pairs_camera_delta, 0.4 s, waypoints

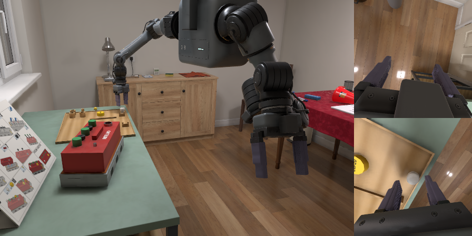R -355 -95 1735, -1 95 30, 62 -23 75, 52. L 227 114 579, 5 99 -15, -95 0 -31, 94. Base. Camera 511, 1 -95 -31

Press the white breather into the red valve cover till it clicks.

R: position x=+0 y=+38 z=+11 | L: position x=+0 y=+0 z=+0 | base forward=+0 left=+0 turn_left=+0.0
